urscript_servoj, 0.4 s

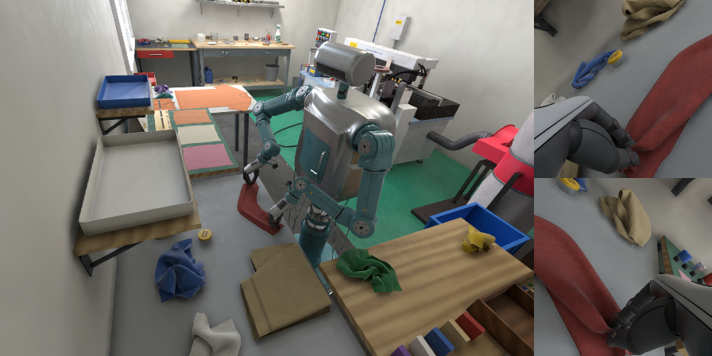R joints 48 53 -96 129 2 -80 101, 341 -205 24, 0 0 -100, 99 -16 0, 0, tips 15 35 125, 21 49 125, 6 50 127. L joints 6 23 -52 123 -19 -91 64, 333 111 23, 0 0 -100, -98 -19 0, 0, tips 16 -38 125, 21 -53 126, 6 -51 126. Torso joints 358. Base. Camera 721 805 860, -34 -73 -59, -92 37 7
servoj([0.8423, 0.9307, -1.6817, 2.2473, 0.0310, -1.4049, 1.7550]) # right
rq_move(255) # right
set_thumb([0.015, 0.035, 0.125]) # right
set_index([0.021, 0.049, 0.125]) # right
set_middle([0.006, 0.050, 0.127]) # right
servoj([0.1109, 0.3933, -0.9069, 2.1544, -0.3303, -1.5812, 1.1183]) # left
rq_move(255) # left
set_thumb([0.016, -0.038, 0.125]) # left
set_index([0.021, -0.053, 0.126]) # left
set_middle([0.006, -0.051, 0.126]) # left
set_torso([0.358])
set_base([0.000, 0.000, 0.0000])

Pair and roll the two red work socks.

servoj([0.8406, 0.9296, -1.6820, 2.2443, 0.0294, -1.4029, 1.7555]) # right
rq_move(192) # right
set_thumb([0.015, 0.020, 0.124]) # right
set_index([0.022, 0.072, 0.125]) # right
set_middle([0.004, 0.072, 0.126]) # right
servoj([0.1102, 0.3935, -0.9070, 2.1514, -0.3310, -1.5779, 1.1196]) # left
rq_move(198) # left
set_thumb([0.015, -0.022, 0.124]) # left
set_index([0.021, -0.070, 0.126]) # left
set_middle([0.005, -0.073, 0.126]) # left
